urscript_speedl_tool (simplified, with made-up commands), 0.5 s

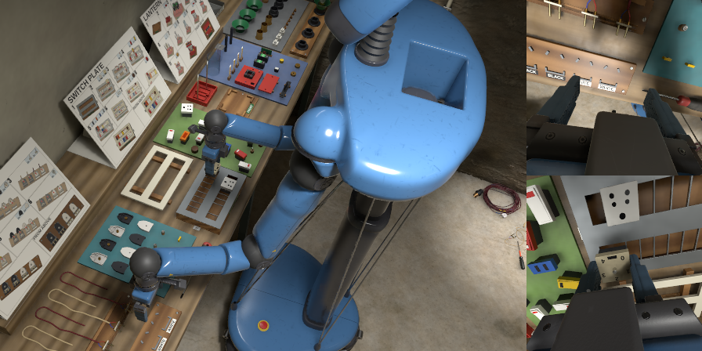R -13 1421 1127, 0 100 0, -35 0 -94, 43. L -158 1380 599, 0 100 0, 28 0 96, 94. Base. Camera 1508, 9 79 61, 99 -11 0

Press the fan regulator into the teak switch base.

right: speedl(in_tool([0.001, -0.001, 0.022, 0.00, 0.00, 0.00]), a=5)
right: rq_move(161)
left: speedl(in_tool([0.000, 0.000, 0.000, 0.00, 0.00, 0.00]), a=5)
left: rq_move(0)
set_base([0.000, 0.000, 0.000])
